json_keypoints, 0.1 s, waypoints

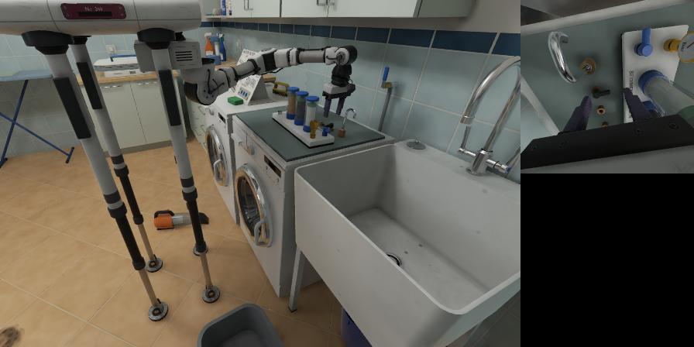R 744 -186 959, -1 10 -99, -100 -10 0, 58. Base. Camera 78 -1023 1307, 31 78 -53, 93 -38 -1
{"arm": {"points": [746.0, -198.1, 1078.6, 782.9, -182.1, 959.1, 705.5, -189.7, 959.4]}, "base": [0.0, 0.0, 0.000]}

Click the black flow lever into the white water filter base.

{"arm": {"points": [761.4, -171.4, 1054.1, 799.2, -158.5, 934.5, 721.4, -161.8, 934.8]}, "base": [0.3, 0.0, 0.000]}
